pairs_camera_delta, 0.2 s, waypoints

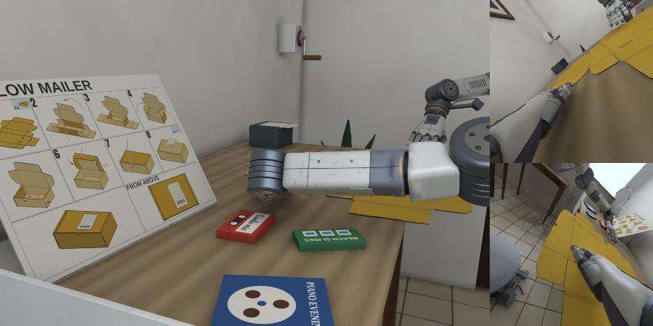R 527 0 1222, -4 98 19, -58 13 -80, 29, tips 55 104 74, 27 144 97, 4 153 102, -17 145 97, -39 120 88. L 69 116 913, 3 81 58, -8 58 -81, 30, tips 55 -104 75, 27 -144 97, 4 -153 102, -18 -145 97, -40 -122 87. Base. Camera 1079, 0 -97 -24

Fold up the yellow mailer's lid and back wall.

R: position x=+31 y=+8 z=-16 rotation rx=-0.3 ry=-10.2 rz=-2.8 grip=+1 thumb thumb_x=-1 thumb_y=+0 thumb_z=+0 index index_x=+0 index_y=+0 index_z=+0 middle middle_x=+1 middle_y=+0 middle_z=+0 ring ring_x=+0 ring_y=+0 ring_z=+0 little little_x=-1 little_y=+2 little_z=-3 | L: position x=-3 y=+1 z=+1 rotation rx=+0.1 ry=+0.5 rz=+0.2 thumb thumb_x=+0 thumb_y=+0 thumb_z=+0 index index_x=+0 index_y=+0 index_z=+0 middle middle_x=+0 middle_y=+0 middle_z=+0 ring ring_x=+0 ring_y=+0 ring_z=+0 little little_x=-1 little_y=-2 little_z=-3
